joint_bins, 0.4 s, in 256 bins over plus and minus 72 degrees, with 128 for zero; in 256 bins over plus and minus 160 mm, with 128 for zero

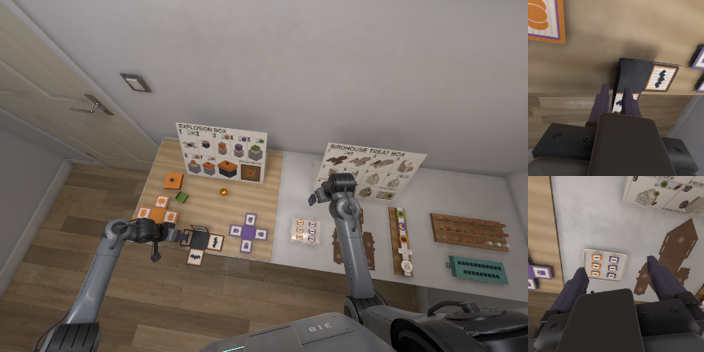R joints -12 -1 7 111 2 -99 -10, 359 -293 202, 0 0 -100, 0 -100 0, 94. L joints 6 39 -21 75 -72 -33 62, 345 342 91, -8 -23 -97, -33 -91 24, 22. Torso joints 762. Base. Camera 215 -11 989, 35 -7 -93, -20 -98 0

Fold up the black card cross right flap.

128 128 128 128 128 128 128 255 124 133 128 139 126 131 142 60 128 128 128 128
